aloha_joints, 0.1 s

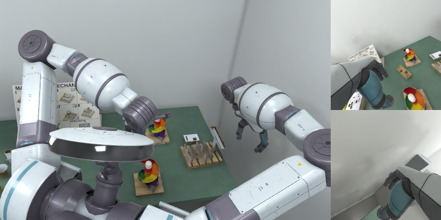R joints 166 46 -125 102 -78 115 -24, 689 -356 231, -1 0 -100, -38 -92 0, 71, tips 22 12 153, 34 103 155, 9 104 155. L joints 168 30 -92 139 110 -109 151, 447 65 283, 2 0 -100, -66 -75 -1, 60, tips 21 -18 153, 34 -98 155, 9 -98 155. Torso joints 275. Base. Camera -194 -294 979, 75 28 -60, 38 -92 5
[2.929, 0.524, -1.613, 2.428, 1.919, -1.911, 2.637, 0.50, 0.021, -0.018, 0.153, 0.034, -0.098, 0.155, 0.009, -0.098, 0.155, 2.896, 0.794, -2.190, 1.779, -1.369, 2.008, -0.420, 0.60, 0.022, 0.012, 0.153, 0.034, 0.103, 0.155, 0.009, 0.104, 0.155, 0.275, 0.000, 0.000, 0.000]

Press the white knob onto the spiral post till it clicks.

[2.939, 0.541, -1.603, 2.426, 1.934, -1.925, 2.618, 0.50, 0.021, -0.018, 0.153, 0.034, -0.098, 0.155, 0.009, -0.098, 0.155, 2.896, 0.794, -2.190, 1.778, -1.370, 2.008, -0.420, 0.60, 0.022, 0.012, 0.153, 0.034, 0.103, 0.155, 0.009, 0.104, 0.155, 0.274, 0.000, 0.000, 0.000]
